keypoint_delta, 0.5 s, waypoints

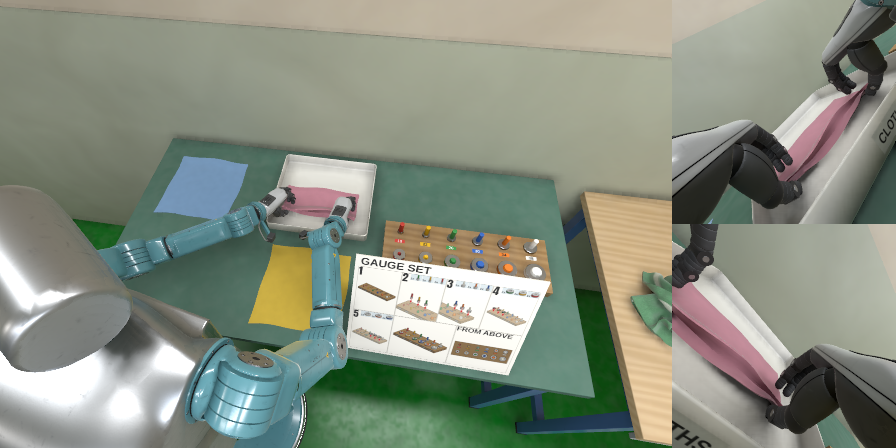R 20 967 622, 27 90 35, 26 -42 87, 24, tips 15 27 124, 21 66 125, 4 66 126. L -173 968 655, 26 91 34, -44 42 -79, 24, tips 15 -27 124, 21 -66 125, 4 -67 125. Base. Camera 1834, -2 86 52, 100 2 0

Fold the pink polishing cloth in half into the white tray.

R499497498500502497502498505t500498502i500500500m500499500 L499496498499502496503498503t500500500i500501500m500501500 B500500500
